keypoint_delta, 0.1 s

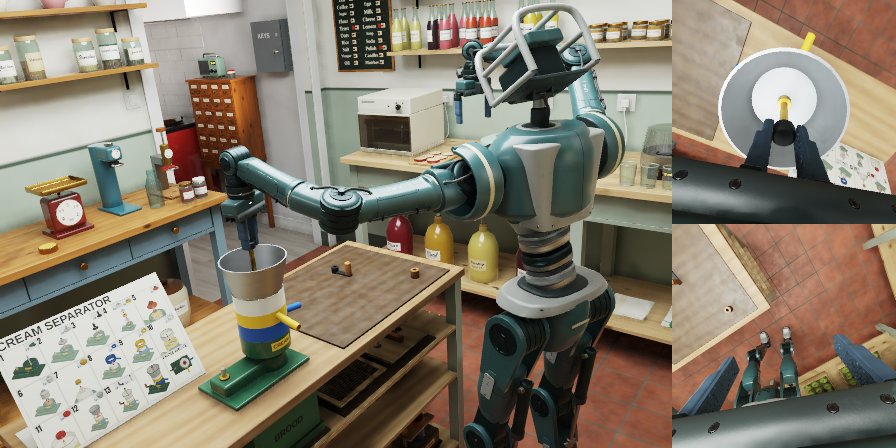R 414 359 1850, 0 100 0, 87 0 49, 110. L -262 509 1298, 1 100 1, -48 1 -88, 24. Base. Camera 870, -3 35 94, 100 10 0

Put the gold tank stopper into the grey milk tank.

R500500500 L500503500504500507497500493 B500500500
